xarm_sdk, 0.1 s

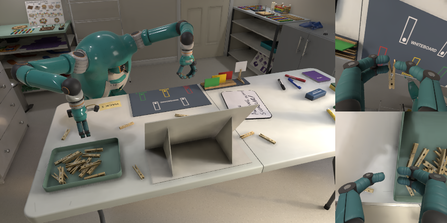R 494 -467 813, 0 0 -100, 88 -48 0, 24, tips 0 -21 129, 12 20 130, -12 20 130. L 574 178 858, 1 0 -100, -34 -94 -1, 9, tips 0 15 130, 12 -11 130, -12 -11 130. Base. Camera 1296 -795 1451, -55 61 -57, 75 66 -3
right.set_servo_cartesian([493.7, -467.3, 812.7, 180.0, 0.0, 61.1])
right.set_gripper_position(161)
right.move_thumb(0.0, -21.3, 129.3)
right.move_index(11.5, 19.7, 130.1)
right.move_middle(-11.5, 19.7, 130.1)
left.set_servo_cartesian([574.3, 178.4, 858.1, -179.5, -0.7, -20.0])
left.set_gripper_position(62)
left.move_thumb(0.0, 15.2, 129.6)
left.move_index(11.5, -11.3, 130.3)
left.move_middle(-11.5, -11.1, 130.2)
base.move(0.0, 0.0, 0.0)

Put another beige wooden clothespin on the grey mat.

right.set_servo_cartesian([493.2, -466.6, 813.4, 179.8, 0.0, 61.1])
right.set_gripper_position(163)
right.move_thumb(0.0, -21.4, 129.9)
right.move_index(11.5, 20.0, 130.2)
right.move_middle(-11.5, 20.0, 130.2)
left.set_servo_cartesian([573.9, 179.3, 858.3, -179.5, -0.6, -20.0])
left.set_gripper_position(0)
left.move_thumb(0.0, 10.7, 128.0)
left.move_index(11.5, -5.7, 127.4)
left.move_middle(-11.5, -6.9, 128.4)
base.move(1.7, -8.0, 3.0)
